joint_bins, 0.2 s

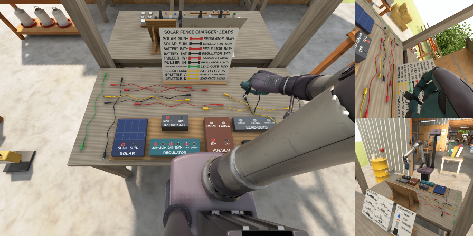R joints 66 12 16 118 -122 -71 27, 399 -142 1153, 46 7 -88, 37 89 26, 0, tips 18 36 105, 19 57 108, 7 45 63, -10 43 56, -22 42 51. Torso joints 776. Base. Head 0 62. Camera 5 153 1642, 47 0 -88, 0 -100 0

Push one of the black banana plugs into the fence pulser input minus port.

135 137 126 144 122 127 59 0 128 128 128 128 128 128 128 128 128 128 128 128 128 128 128 128 128 128 128 128 128
